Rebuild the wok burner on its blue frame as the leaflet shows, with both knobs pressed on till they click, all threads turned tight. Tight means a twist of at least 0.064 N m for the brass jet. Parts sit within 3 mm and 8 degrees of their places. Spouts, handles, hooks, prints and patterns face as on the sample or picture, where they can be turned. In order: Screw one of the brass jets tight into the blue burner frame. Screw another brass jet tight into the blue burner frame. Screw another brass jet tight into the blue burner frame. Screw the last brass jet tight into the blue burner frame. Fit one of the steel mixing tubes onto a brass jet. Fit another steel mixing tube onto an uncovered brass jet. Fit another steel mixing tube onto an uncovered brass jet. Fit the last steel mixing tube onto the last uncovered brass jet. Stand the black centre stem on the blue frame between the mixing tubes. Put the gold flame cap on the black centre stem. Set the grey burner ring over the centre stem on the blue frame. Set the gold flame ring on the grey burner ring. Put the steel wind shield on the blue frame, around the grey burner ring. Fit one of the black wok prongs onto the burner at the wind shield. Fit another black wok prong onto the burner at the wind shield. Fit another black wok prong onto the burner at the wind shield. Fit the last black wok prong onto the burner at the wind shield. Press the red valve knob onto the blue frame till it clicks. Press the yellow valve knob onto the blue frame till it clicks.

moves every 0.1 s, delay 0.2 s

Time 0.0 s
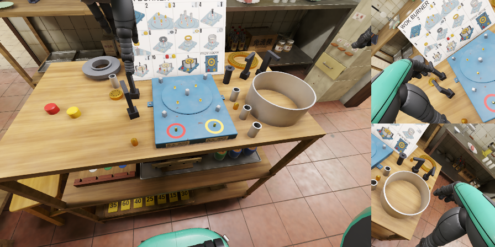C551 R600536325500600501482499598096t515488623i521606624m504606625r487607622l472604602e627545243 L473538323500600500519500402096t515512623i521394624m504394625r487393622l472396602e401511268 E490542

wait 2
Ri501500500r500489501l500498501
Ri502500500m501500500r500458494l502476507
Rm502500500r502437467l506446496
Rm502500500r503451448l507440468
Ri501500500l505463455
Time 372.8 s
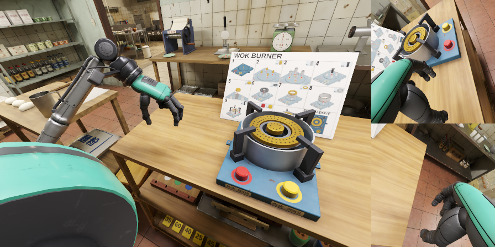C536 R637565264500600500567500575032t515514624i515580626m506544574r490540566l479539560e609530162 L475565344499600500401499512070t515495624i523411625m506410625r490460566l479460559e404564301 E543530

hold
hold
hold
hold
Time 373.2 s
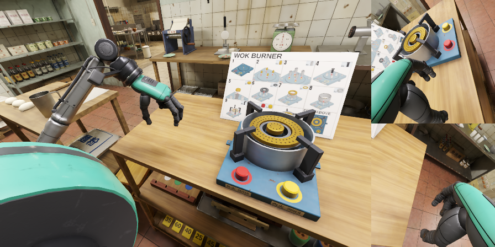C536 R637565264500600500567500575032t515514624i515580626m506544574r490540566l479539560e609530162 L475566344499600500401499512070t515495624i523411625m506410625r490460566l479460559e404564301 E543530

hold
hold
hold
hold
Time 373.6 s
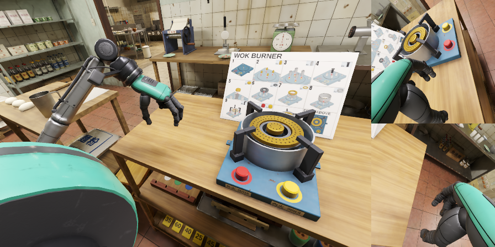C536 R637565264500600500567500575032t515514624i515580626m506544574r490540566l479539560e609530162 L475566344499600500401499512070t515495624i523411625m506410625r490460566l479460559e404564301 E543530

done
